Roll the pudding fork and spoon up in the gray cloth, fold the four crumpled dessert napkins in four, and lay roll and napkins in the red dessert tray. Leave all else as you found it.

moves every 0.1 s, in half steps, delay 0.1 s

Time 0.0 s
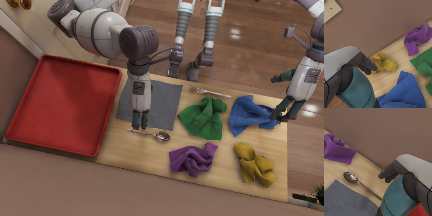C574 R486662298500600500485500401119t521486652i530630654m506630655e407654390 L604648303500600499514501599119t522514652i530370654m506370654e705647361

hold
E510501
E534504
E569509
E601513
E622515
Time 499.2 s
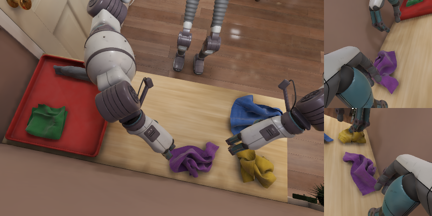C574 R500661267501600500572499431043t522526653i529590655m506590654e450639387 L573660269498600500584501553044t521474653i530410655m506410654e683599353

R520510486500490500500 L512504493499506498500
R517506489500492500500 L509502497499506498500
L506500498
R504502499
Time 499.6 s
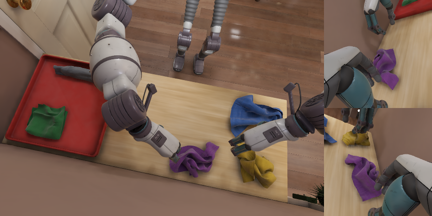C574 R504662264500600500576500435043t522526653i529590655m506590654e455638383 L575661268500600500587500549044t521474653i530410655m506410654e683600353

L500500500
hold
hold
R509508495500496500500
R517518489500490500500t500501500i500499499m500499500
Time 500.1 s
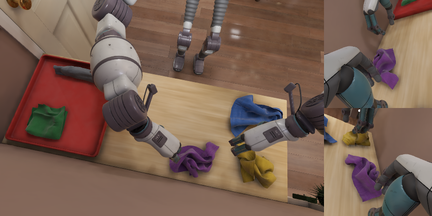C574 R504663264500600500576500435043t522526653i529590655m506590654e456638383 L575661268500600500587500549044t521474653i530410655m506410654e683600353

R526528484500484500500t500502500i500497499
R529530481500482500500t500501500i500499499
R535534481500480500500t500502500i500499500
R535534481500480500500t500507499i500495500m500498500
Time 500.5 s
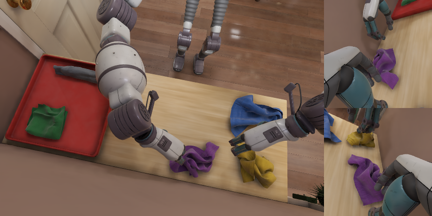C574 R509667261500600500582500443041t522527653i529588654m506589654e461639379 L575661268500600500587500549044t521474653i530410655m506410654e683600353

R534536481500482500500t499500500i500501500m499500500
R528536483498484501500t500506499i500497499m500497499
R521536488498488501500t500498501i500502501m500499501
R514532491500492500500i500501501
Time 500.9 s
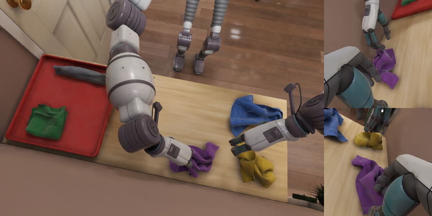C574 R516675258500600500589500454036t521530653i529587654m506588654e470638374 L575661268500600500587500549044t521474653i530410655m506410654e683600353

R507528495m500500501 L500500500
R504526499e503502501
R498528501
R497526499
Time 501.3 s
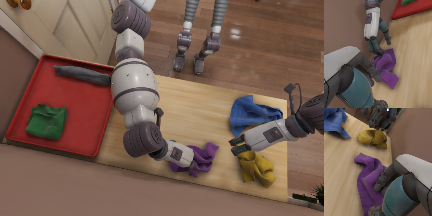C574 R518681256500600500590500457037t521529653i529587655m506587655e473639373 L576661268500600500587500549044t521474653i530410655m506410654e683600353

R500524500
R502520499
R500518500
R500514500
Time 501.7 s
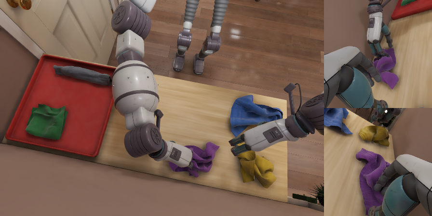C574 R517686256500600500590500457037t521529653i529587655m506587655e474640373 L575661268500600500587500549044t521474653i530410655m506410654e683600353

R498508501
hold
hold
hold
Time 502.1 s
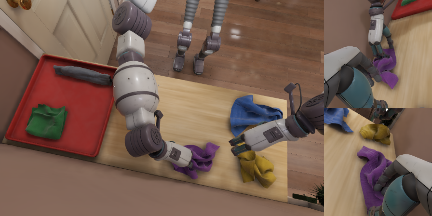C574 R517687256500600500590500457038t521529653i529587655m506587654e474641374 L575661268500600500587500549044t521474653i530410655m506410654e683600353

Rm500501499
hold
R500504500
R500506500
R500508500
R500508500m500500501
R500510500
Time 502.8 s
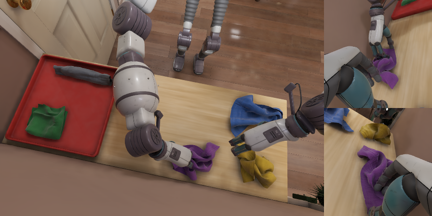C574 R517688256501600500590499457038t521529653i529587655m506587654e474642374 L576661268500600500587500549044t521474653i530410655m506410654e683600353

Ri501500500
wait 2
R500510500
hold
Rt500500499
Ri500500499m500501501
hold
Rm499502502
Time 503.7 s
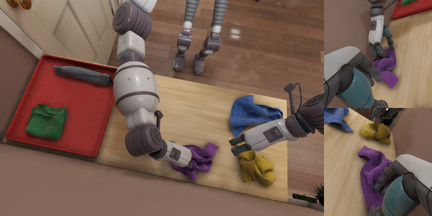C574 R518688256501600499590499457037t522529653i530587654m506586654e474642374 L576661268500600500587500549044t521474653i530410655m506410654e683600353

R498510501i500501500m500501501
Rt500506499i500497500m500499500
R498512501500500500500t501512498i499493499m500497499
Rt501514498i499491499m500496499
Ri500494499
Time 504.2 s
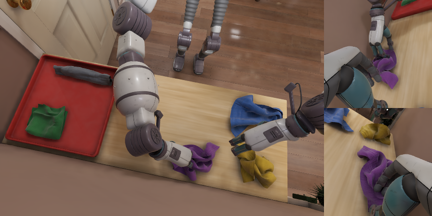C574 R518689256501600498591498457028t522535652i530583653m506584653e474642374 L576661268500600500587500549044t521474653i530410655m506410654e683600353

Rt500503500i500498500
Rt500498501m500499501
R500510500t499496501i500502501
Rt499495501
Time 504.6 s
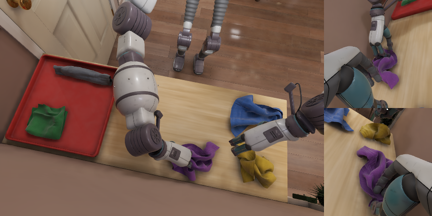C574 R518689256501600499590499457019t522541651i529579653m506581653e474642374 L576661268500600500587500549044t521474653i530410655m506410654e683600353

Rm500500501
Rt499495502
Ri500502501
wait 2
Rt500499500i500499500m500499500
Rt501509497i500492498m500495499
Rt502521493i500485495m500491497
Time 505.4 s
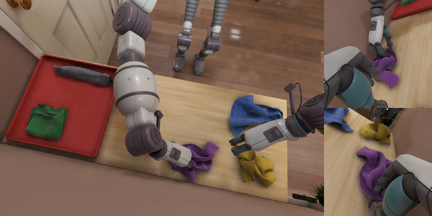C574 R518688256501600499590499457020t522539652i530580654m506580654e474642374 L576660268500600500587500549044t521474653i530410655m506410654e683600353

Rt503529489i500480493m500489496
hold
R498508501t502518493i500488496m500494499
Ri499487496
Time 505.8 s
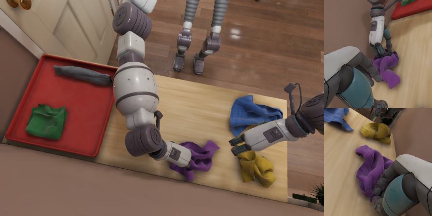C574 R518689256501600499590499457000t523552648i530571651m506573651e474642374 L576661268500600500587500549044t521474653i530410655m506410654e683600353

R498510501t502519492i499486495m501493498
Rt502520492i499484495m501492498
R500512500t502521491
Ri500483494m500492498
Rt502523490i500483493m500492497
Ri500483493m500492497
hold
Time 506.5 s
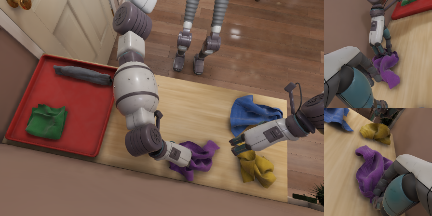C574 R518689256501600499591498457000t523551650i529570653m506570652e474642374 L576660268500600500587500549044t521474653i530410655m506410654e683600353

Rt502524490i500482493m501492497
R498504501500502500500
R495506504503504501500
R493504509503508501500t502525489i500481492m500491496
R492498514503512501500
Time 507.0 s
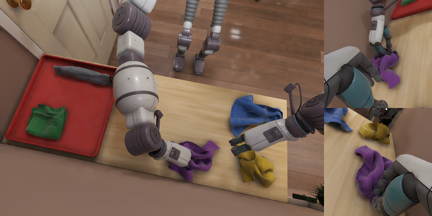C574 R517689256501600499590499456000t523551650i529570653m506570653e473643374 L576661268500600500587500549044t521474653i530410655m506410654e683600353

R490492514501514502500
R490486514501514502500i500480492
R490484514503514501500
R492484514502516499500
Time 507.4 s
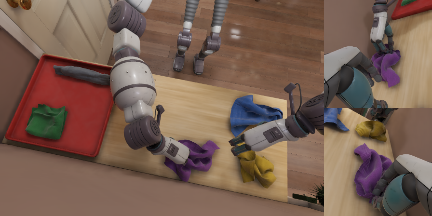C574 R515687259500600500585500447000t523551651i530570653m506569653e468645378 L575661268500600500587500549044t521474653i530410655m506410654e683600353

R492484514500516500500t502526489m501491497
R491484512500514500500t502525489
R493486511500512500500i497480492
R493488509502510499500t503525488i497479491m500495498
